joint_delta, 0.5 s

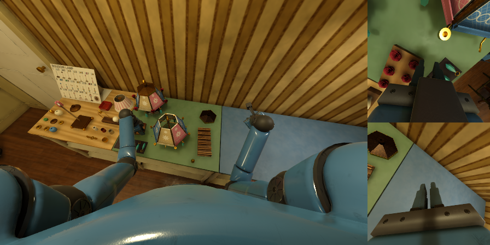R joints 28 0 128 0 -85 123, 489 -432 275, 60 -32 -74, 29 -77 57, 13. L joints 12 20 74 9 -95 -86, 553 277 74, 1 -15 -99, -97 -25 3, 25. Torso joints 732. Base. Camera 100 -4 885, 54 -3 -84, -6 -100 0

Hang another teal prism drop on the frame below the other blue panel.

R500500499500500500500 L493469525399459812500 B500500500
